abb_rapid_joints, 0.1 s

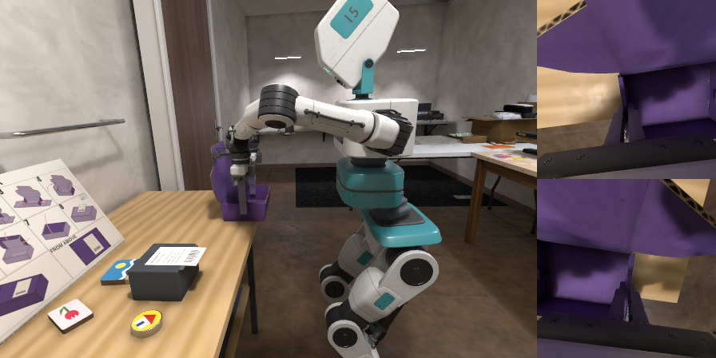R joints 84 30 -83 95 85 -94 65, 470 -113 842, 0 0 -100, 0 -100 0, 8. L joints 108 22 -116 93 107 -73 64, 471 97 842, 0 2 -100, 0 -100 -2, 8. Torso joints 281. Base. Camera 295 1005 1206, 9 -96 -27, -100 -8 -4
T_ROB_R: MoveAbsJ [84.2,29.6,-83.5,95.3,85.5,-94.2,65.3], vmax, fine, tool0;
T_ROB_R: g_MoveTo 8.0;
T_ROB_L: MoveAbsJ [108.4,22.0,-115.7,92.8,106.7,-72.6,64.1], vmax, fine, tool0;
T_ROB_L: g_MoveTo 8.3;
Set_torso [280.8];
Set_base [0.0,0.0,0.0];

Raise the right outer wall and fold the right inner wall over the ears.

T_ROB_R: MoveAbsJ [84.6,26.8,-83.8,87.1,85.3,-93.5,60.2], vmax, fine, tool0;
T_ROB_R: g_MoveTo 0.0;
T_ROB_L: MoveAbsJ [106.6,14.5,-116.9,82.0,106.5,-77.9,61.2], vmax, fine, tool0;
T_ROB_L: g_MoveTo 0.2;
Set_base [0.1,0.0,0.0];
